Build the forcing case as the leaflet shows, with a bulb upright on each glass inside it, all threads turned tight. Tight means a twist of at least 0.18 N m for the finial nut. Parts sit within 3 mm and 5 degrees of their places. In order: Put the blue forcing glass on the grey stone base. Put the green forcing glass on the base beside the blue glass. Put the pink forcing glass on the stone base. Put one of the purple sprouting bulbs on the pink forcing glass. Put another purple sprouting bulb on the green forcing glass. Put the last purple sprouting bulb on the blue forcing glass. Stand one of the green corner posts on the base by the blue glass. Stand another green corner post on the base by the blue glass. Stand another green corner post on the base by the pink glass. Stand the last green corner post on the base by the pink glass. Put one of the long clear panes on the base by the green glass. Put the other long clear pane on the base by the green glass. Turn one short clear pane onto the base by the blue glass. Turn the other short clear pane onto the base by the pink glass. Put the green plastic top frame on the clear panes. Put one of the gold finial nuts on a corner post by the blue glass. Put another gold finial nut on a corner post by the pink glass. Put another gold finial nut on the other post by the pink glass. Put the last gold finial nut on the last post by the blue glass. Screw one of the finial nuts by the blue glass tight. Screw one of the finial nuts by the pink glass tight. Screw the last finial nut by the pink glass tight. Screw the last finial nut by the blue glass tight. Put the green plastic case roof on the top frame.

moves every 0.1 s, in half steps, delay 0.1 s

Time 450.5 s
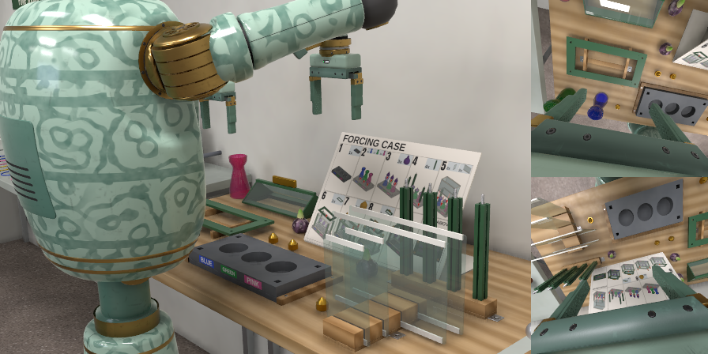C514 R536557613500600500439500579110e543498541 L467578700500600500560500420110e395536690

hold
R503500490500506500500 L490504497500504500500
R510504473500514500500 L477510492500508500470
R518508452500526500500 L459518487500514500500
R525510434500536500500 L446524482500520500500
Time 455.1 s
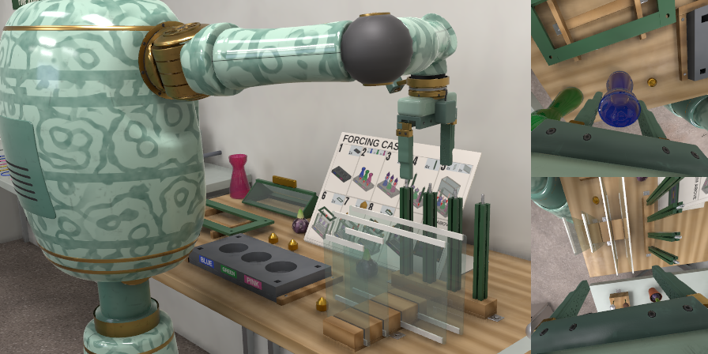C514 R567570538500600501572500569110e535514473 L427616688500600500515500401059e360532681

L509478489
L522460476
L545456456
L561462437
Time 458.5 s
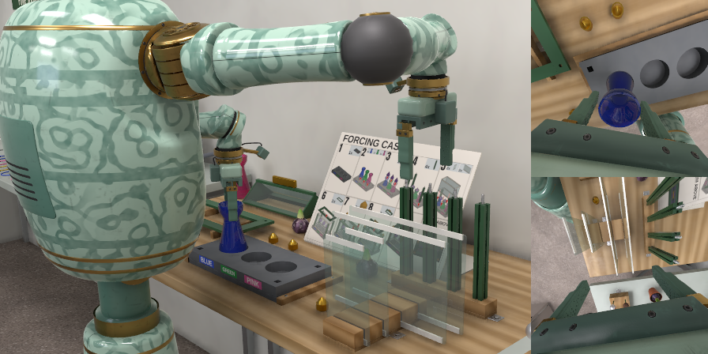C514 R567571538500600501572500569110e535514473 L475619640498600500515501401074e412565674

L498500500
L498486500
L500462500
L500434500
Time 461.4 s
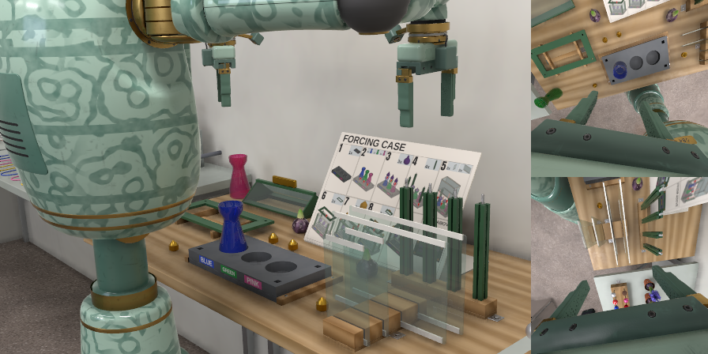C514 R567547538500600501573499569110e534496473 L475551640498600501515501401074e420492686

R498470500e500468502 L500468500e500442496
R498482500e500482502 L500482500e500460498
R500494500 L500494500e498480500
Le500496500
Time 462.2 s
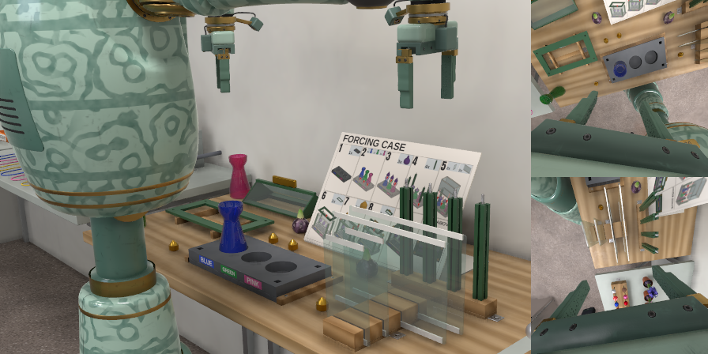C514 R567541538500600501573499569110e534490473 L475545640498600501515501401074e419479685

L468522531498506500506
L450534550498510498500
L437544563500512498500
L431548570500512500500
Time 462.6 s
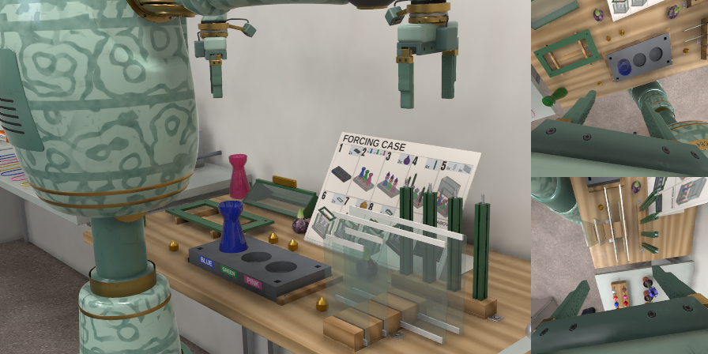C514 R567541538500600501573499569110e534490473 L469549646498600500510500401080e410483688

L429548572500514500500
L431548570500514500500
L431548570502512500500
L429550572502514500500
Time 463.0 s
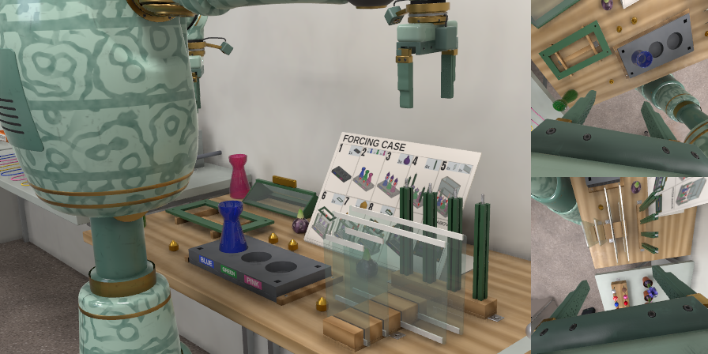C514 R567541538500600501573499569110e534490473 L454560662499600499500499400080e389490689

L429550572500514500500
L427550572500514500500
L429548572500514500500
L429550572500514500500
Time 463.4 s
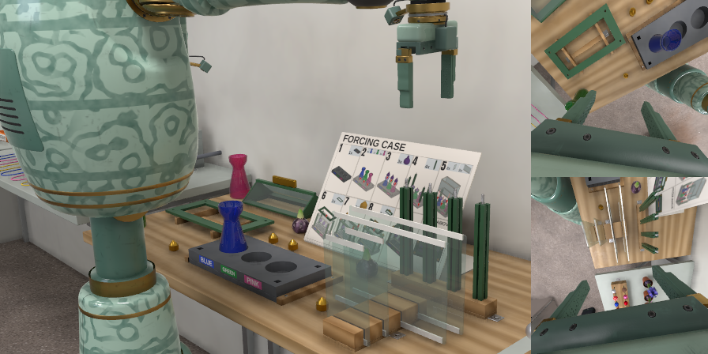C514 R567541538500600501573499569110e534490473 L439571677499600499490499400080e371494685

L431548570502514500500
L429550572502514500500
L431550570500514498500
L431554572500514498500
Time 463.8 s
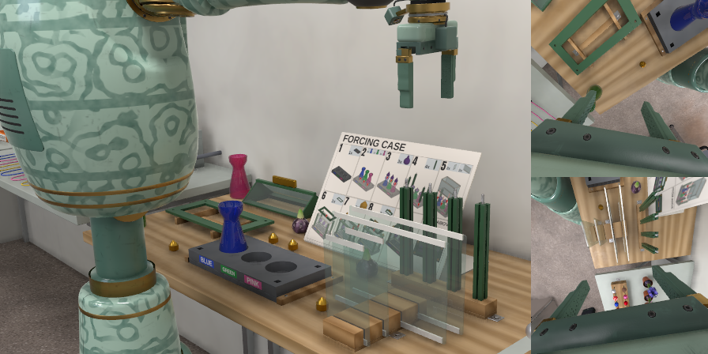C514 R567541538500600501573499569110e534490473 L424582692499600499480499402080e361494681

L433556569502514500500
L435558565502512500500
L439562563500512500500
L446568556500512500500
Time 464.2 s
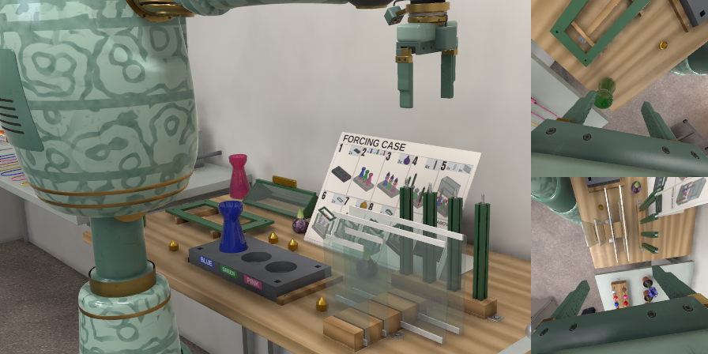C514 R567541538500600501573499569110e534490473 L410594707499600499471499404080e359495680

L456572548502510500500
L472562530
L487546513e527520508
L496524502500502498500
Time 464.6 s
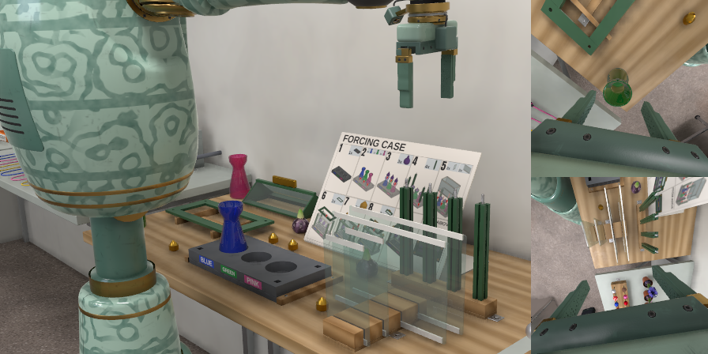C514 R567541538500600501573499569110e534490473 L400609718499600499464498407080e364502682

hold
hold
hold
hold
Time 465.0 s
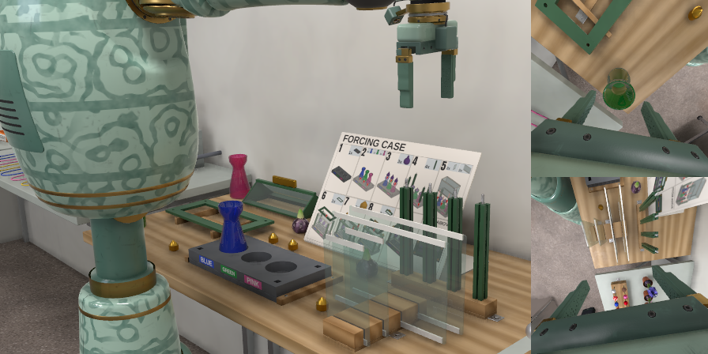C514 R567541538500600501573499569110e534490473 L399612718500600499463499407080e366503683

hold
hold
L502498500
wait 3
L502512500502500502500
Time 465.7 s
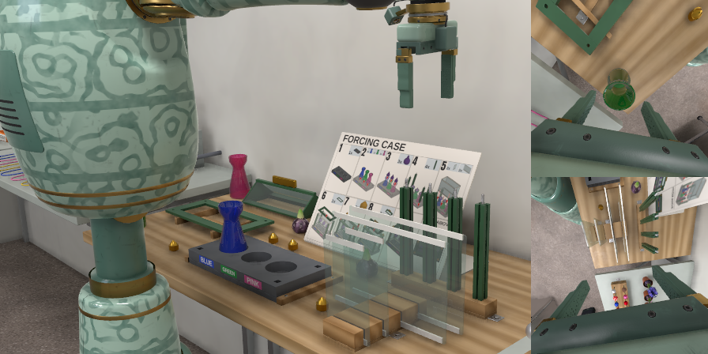C514 R567541538500600501573499569110e534490473 L400612718500600499463499407080e366503683

L502526500
L502536500502500500500
L500540500
L498534500
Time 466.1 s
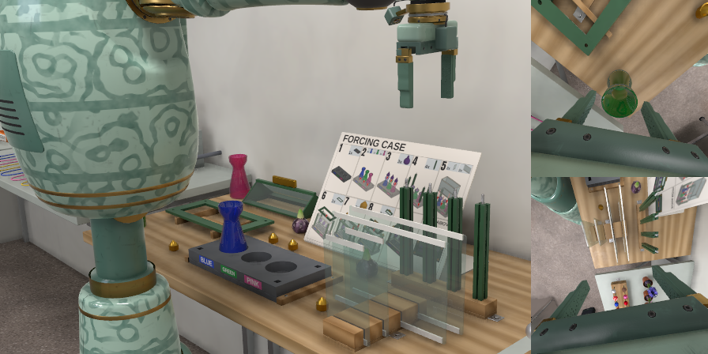C514 R567541538500600501573499569110e534490473 L400618718499600500463500407080e369506683

L500524498
L500512498
hold
L500500500
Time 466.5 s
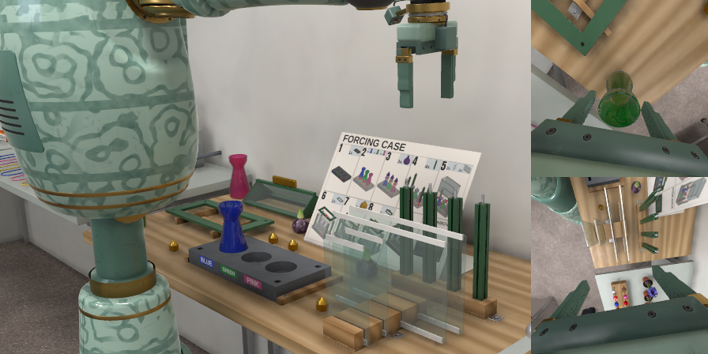C514 R567541538500600501573499569110e534490473 L400622718499600500463500407080e372510683

L500500500500500500474
hold
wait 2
L500496500
L500484500500500500496
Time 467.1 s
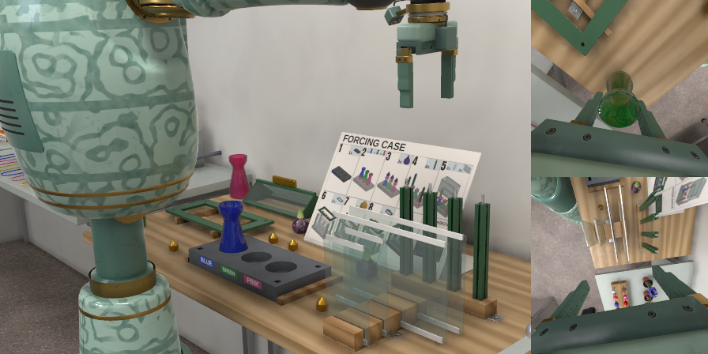C514 R567541538500600501573499569110e534490473 L400622718499600500463500407058e372510683

L500472500
L498468500
L500474498
L500484500
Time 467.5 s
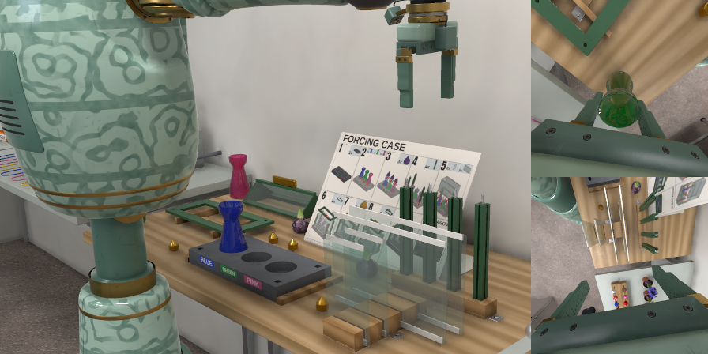C514 R567541538500600501573499569110e534490473 L400618718499600500463500407058e369507683

hold
hold
hold
hold
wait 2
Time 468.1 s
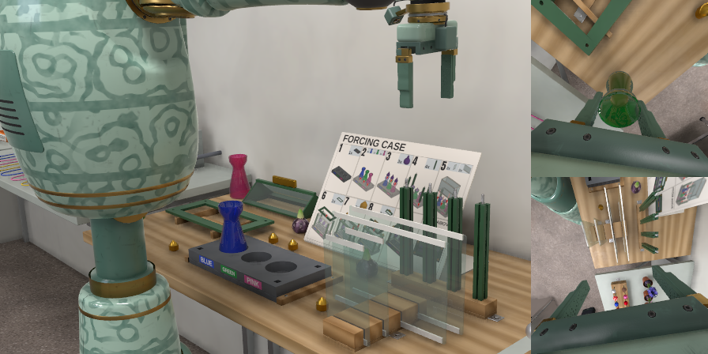C514 R567541538500600501573499569110e534490473 L400616718499600500463500407058e368505683

L498498500
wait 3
L515490483
L533478463
L550468446
L561462435
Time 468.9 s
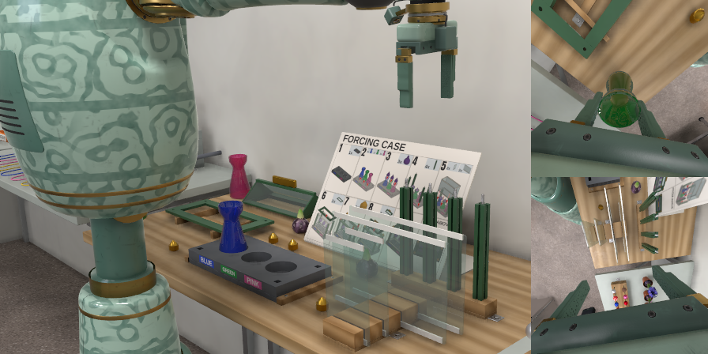C514 R567541538500600500573499569110e534490473 L403614714499600500463500407058e367504683

L567458431
L567458429
L568458426e513488507
L567458429498500500500e523490510
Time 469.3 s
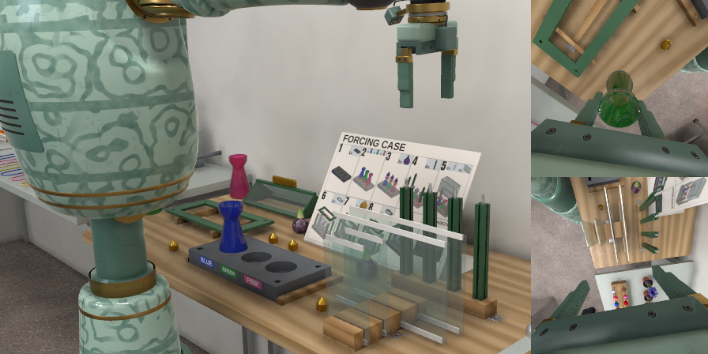C514 R567541538500600501573499569110e534490473 L417605700499600501463501407058e366501683

L568458426
L566460427
L569458428
L569458428
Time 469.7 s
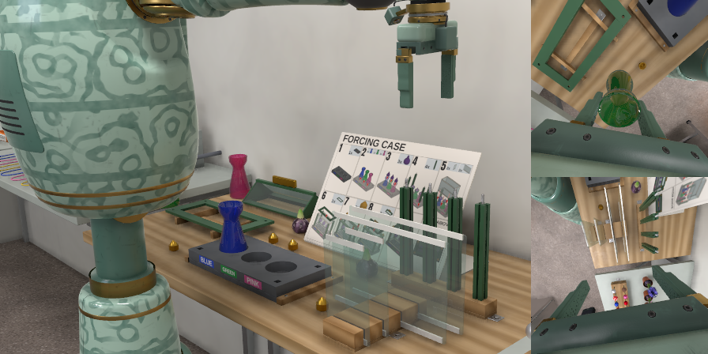C514 R567541538500600500573499569110e534490473 L431597685499600501463500407058e372500685

L568458426
L566458427
L567458429
L568458426e583492508
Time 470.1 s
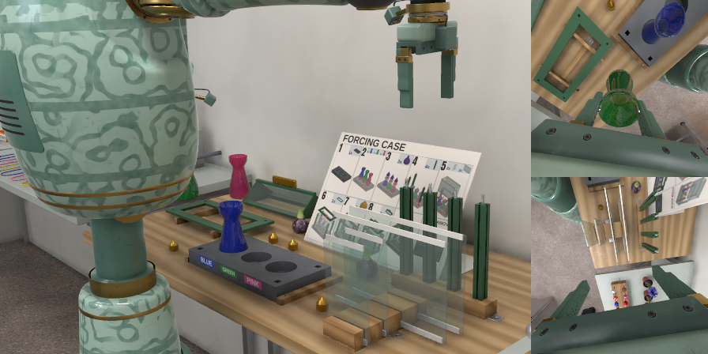C514 R567541538500600500573499569110e534490473 L445588669499600501463500407058e383500688

L566458427
L567458429
L566460427
L568464424
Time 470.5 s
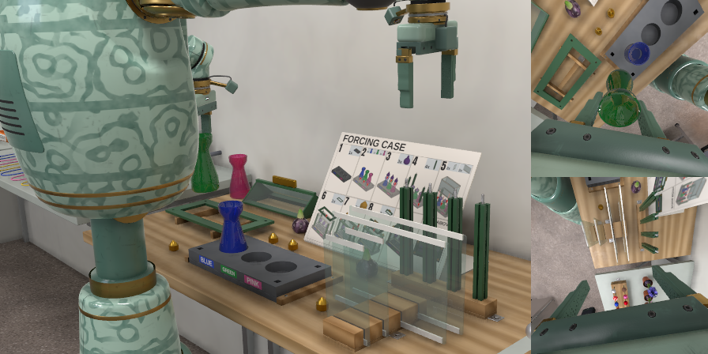C514 R567541538500600500573499569110e534490473 L460579654499600501464500407058e401498688

L568476424
L570488424
L568512426
L563538433
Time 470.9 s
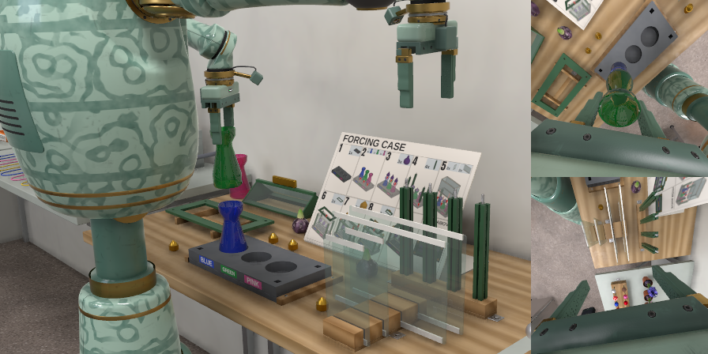C514 R567541538500600500573499569110e534490473 L475574637499600501464500407058e423497683

L550564446
L537584459
L524598472
L515602483
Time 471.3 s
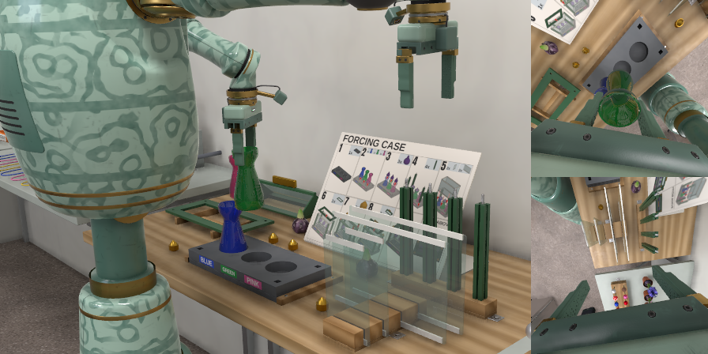C514 R567541538500600501573499569110e534490473 L486586625499600500464500407058e438506673

L506592494
L502576498
L498556502
L496536502
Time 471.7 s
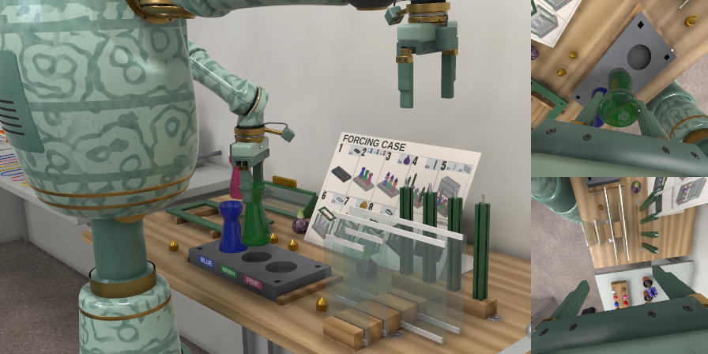C514 R567541538500600501573499569110e534490473 L489605622499600500464500407058e440519666

L498518502
hold
hold
hold
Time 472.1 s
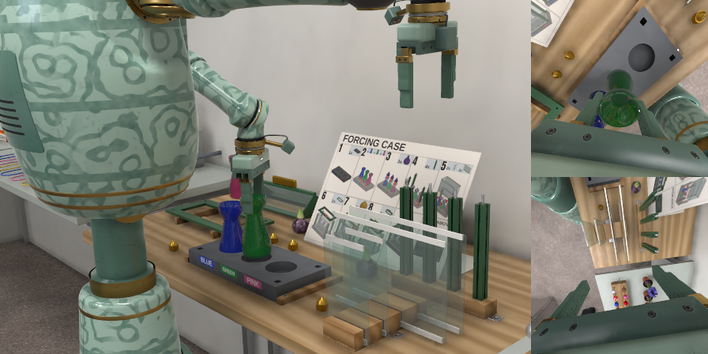C514 R567541538500600501573499569110e534490473 L489610622500600500463500407058e439522665

L498506502502500502500
L496514504502502504500
L498526502500502504500
L498536500500500502500
L498532498
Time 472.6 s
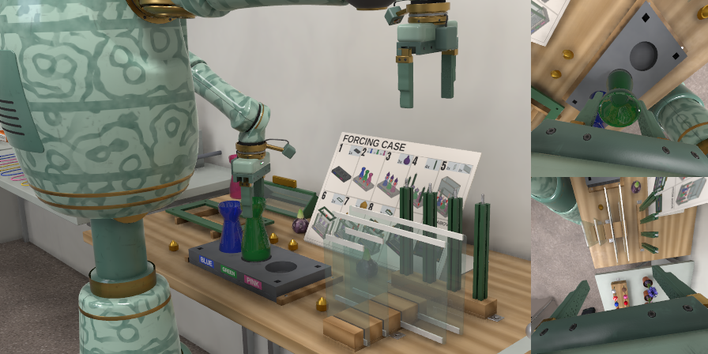C514 R567541538500600501573499569110e534490473 L489614623497600501463500407058e440524663

L498522500
hold
L500502500
hold
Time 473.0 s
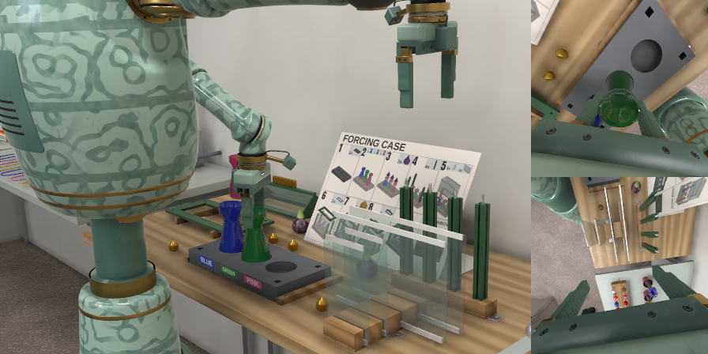C514 R567541538500600501573499569110e534490473 L488619623497600501463500407058e440527661

hold
L500500500500500500516
hold
hold
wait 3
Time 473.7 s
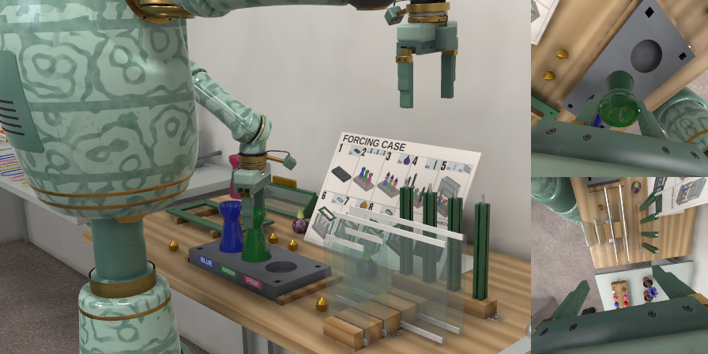C514 R567541538500600501573499569110e534490473 L488619623497600501463500407058e440527661

hold
hold
L498486500
L498462500
L500434500
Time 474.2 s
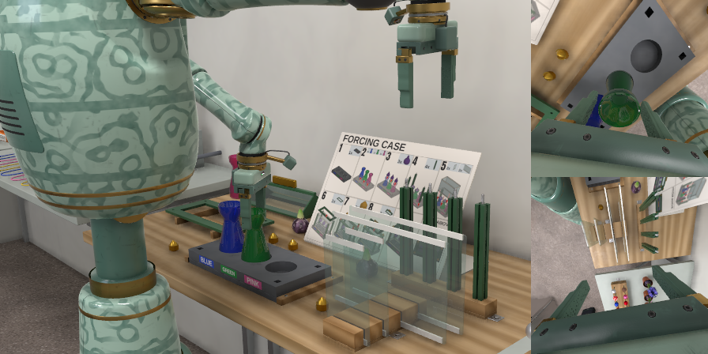C514 R567541538500600501573499569110e534490473 L488618623497600501463500407074e440527661

L500410500
L500398500
L500392500
L500392500
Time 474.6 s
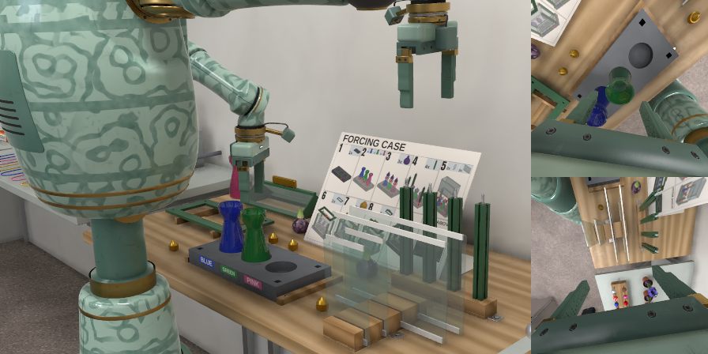C514 R567541538500600501573499569110e534490473 L488601623498600501463500407074e440517667

L500398500
L500412500
L498434498
L498462498
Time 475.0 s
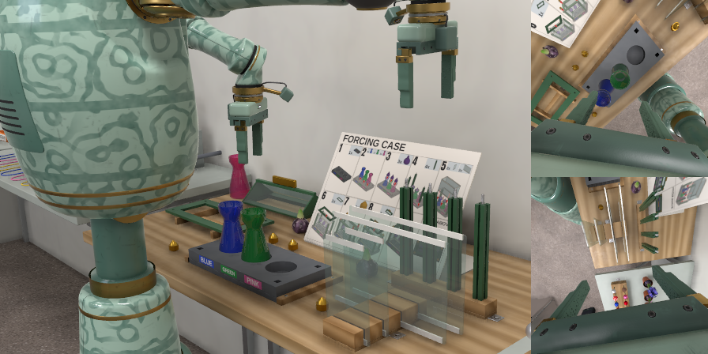C514 R567541538500600501573499569110e534490473 L488580623498600501463500407074e441503672

L500484500
hold
hold
hold
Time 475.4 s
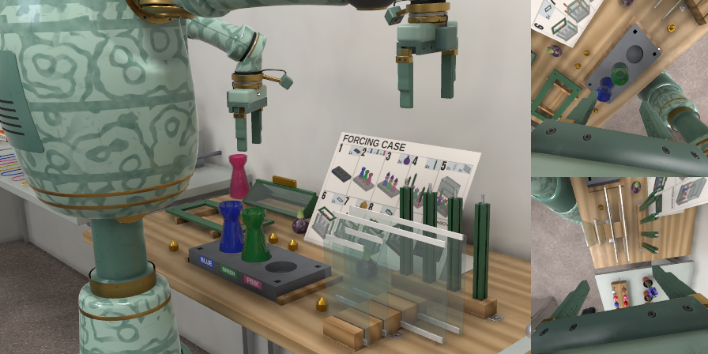C514 R567541538500600501573499569110e534490473 L488575623497600501463500407074e441499673

B500502498
B499509491
B497519481
B496529471
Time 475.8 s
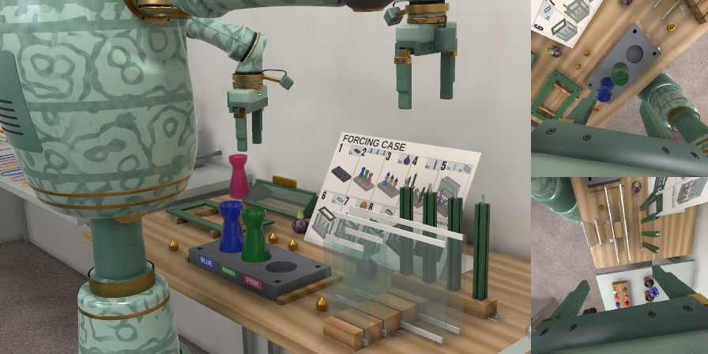C514 R566541537500600501574499568110e532490473 L488575623497600502461500408074e441499674

B495536464
B494542458
B494548453
B494550451
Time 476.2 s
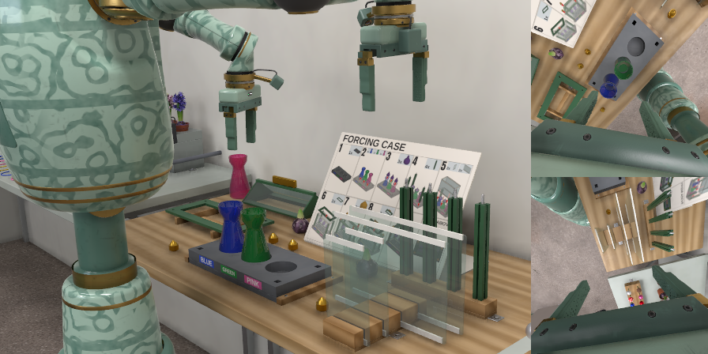C514 R550541534500600501581499559110e512490474 L483575628497600502451500413074e443499682

B494550449
B494548452
B494544456
B495539461
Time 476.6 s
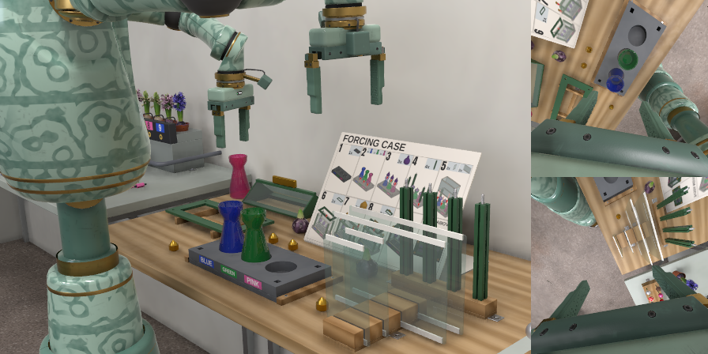C514 R530541532501600500589499546110e484490477 L478575635498600502439500421074e446499694

B496531469
B497523477
B498512488
hold
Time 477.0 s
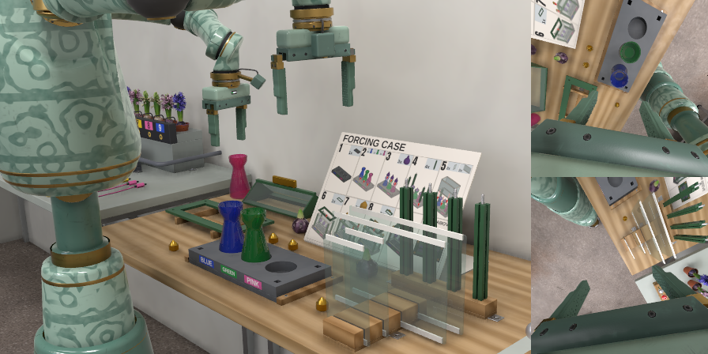C514 R519540532501600500592499539110e466490482 L475575639498600502432500426074e449499701

hold
hold
hold
hold
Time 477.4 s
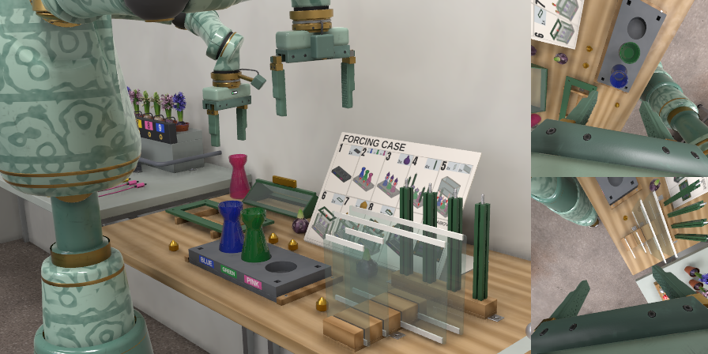C514 R519541531500600501592499538110e465490483 L476575638498600502432500427074e449499702

hold
hold
hold
hold
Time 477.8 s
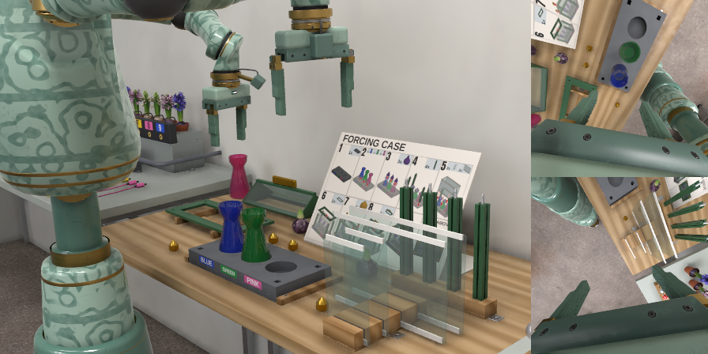C514 R519541531500600500592499538110e465490483 L476575638498600502432500426074e449499702

hold
Re500504500 Le500502502
R500498500e500508500 L500498500e502502502
Re502512500 Le502504502
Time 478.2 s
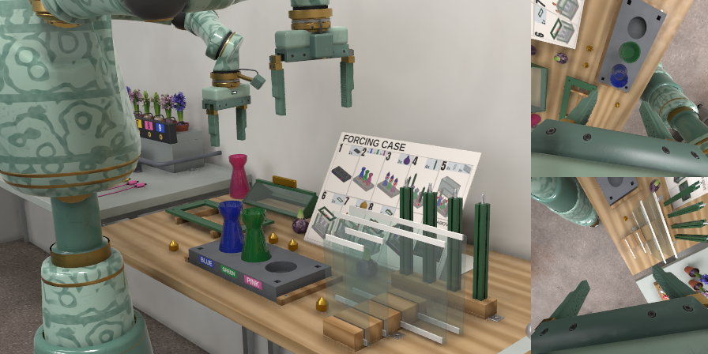C514 R519541531500600500592499538110e465490483 L476575639498600502432500427074e449500702

Re502514500 Le502504504
R498498500e502516500 L498498500e502506504
Re502518500 Le502508504
Re502520502 Le502506504
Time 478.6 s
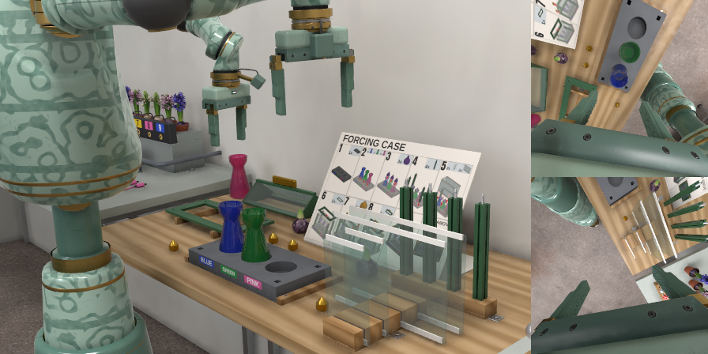C514 R519541531500600501592499538110e465493483 L476574639498600502432500426074e450501703

R500498500e504522502 Le504508504
Re504524502 L500498500e504510504
R500498500e506526502 Le504510504
Re506526504 Le504510504
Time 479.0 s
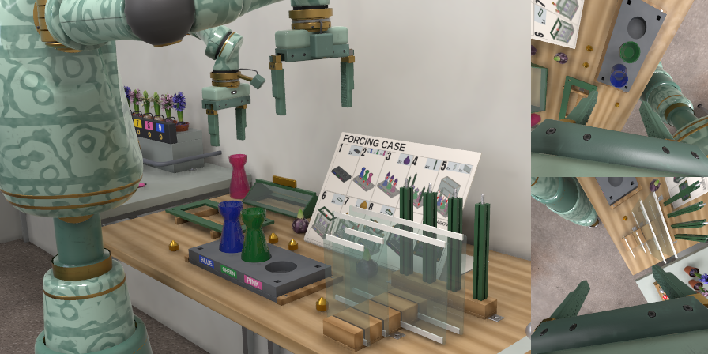C514 R519540531501600501592499538110e466498483 L476574639498600502432500426074e450503703

Re506528504 Le504512504
Re508530503 Le504512504
R500498500e508532505 Le504512504
Re510530505 Le504512504
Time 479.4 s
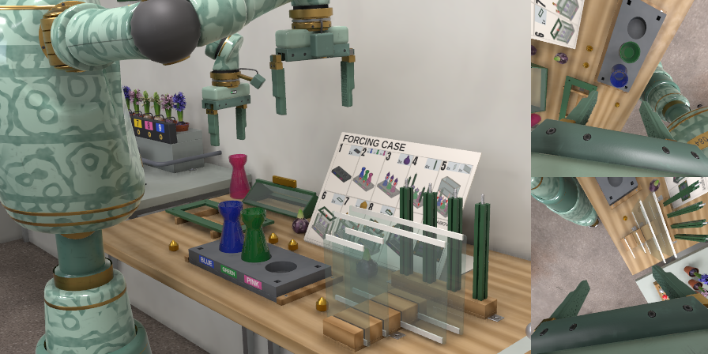C514 R519540531500600501592499538110e467504483 L476574639498600502432500426074e451505704

Re510530505 Le504512504
R500500498498500500500e510530505 Le504512504
Re510530505 Le504512504
Re511528507 Le502514502
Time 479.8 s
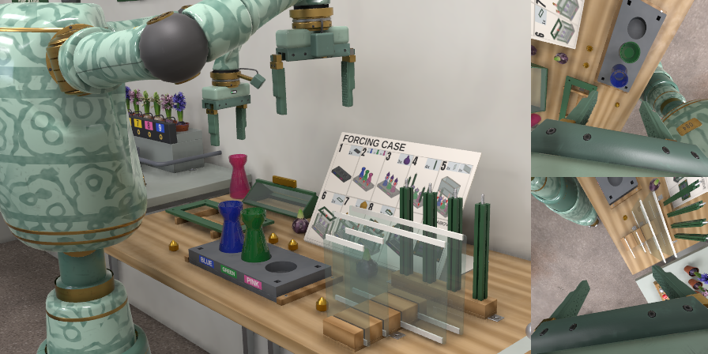C514 R519540531501600500592499538110e469511484 L476574639498600502432500426074e452508705

Re508522505 L498498498e504512502
Re508520505 Le502510502
Re508520505 Le502512504
Re506516506 Le500508502
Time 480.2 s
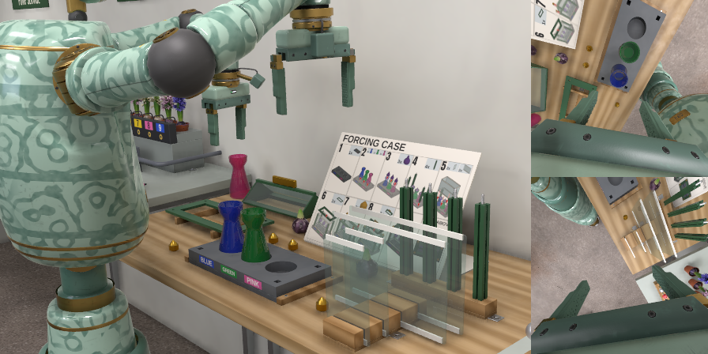C514 R519540531501600500592499539110e471516486 L476574638498600502432500426074e453510706

Re506518506 Le502510502
Re508520505 Le500514502
Re506516506 Le500512502
Re504512506 Le500512502
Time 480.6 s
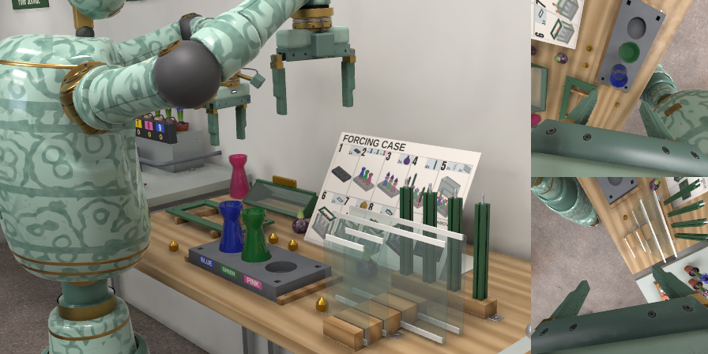C514 R519540531501600501592499539110e473520487 L476574638498600502432500426074e453513706

Re502510506 L498502500e500514502
R500500500e500506506 Le500514502
Re498504506 Le500512502
Re498502506 Le500510502
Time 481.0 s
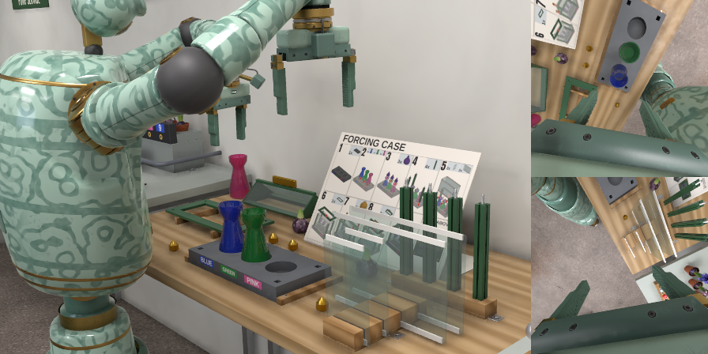C514 R519540531501600501592499539110e473522488 L476575639498600502432500426074e453515706

R500500498e498502504 Le500508500
Re498500504 Le500508500
hold
Re500502502 L500502500e500506500
